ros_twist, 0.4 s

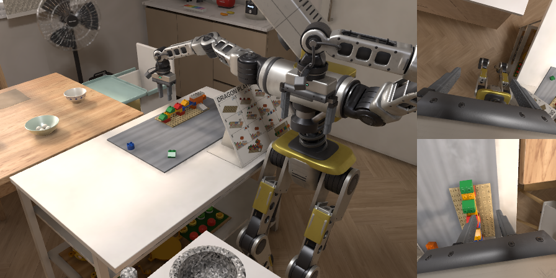R -15 -769 113, 0 0 -100, 11 -99 0, 44. L 309 147 446, 0 0 -100, 0 -100 0, 110. Base. Camera 1106 565 924, -62 -59 -52, -68 73 -1

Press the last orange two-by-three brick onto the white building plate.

right_twist: {linear: {x: 0.000, y: 0.000, z: 0.000}, angular: {x: 0.00, y: 0.00, z: 0.00}}
right_gripper: {position: 0.044}
left_twist: {linear: {x: 0.000, y: 0.000, z: 0.000}, angular: {x: 0.00, y: 0.00, z: 0.00}}
left_gripper: {position: 0.110}
cmd_vel: {linear: {x: -0.122, y: 0.000}, angular: {z: 0.005}}
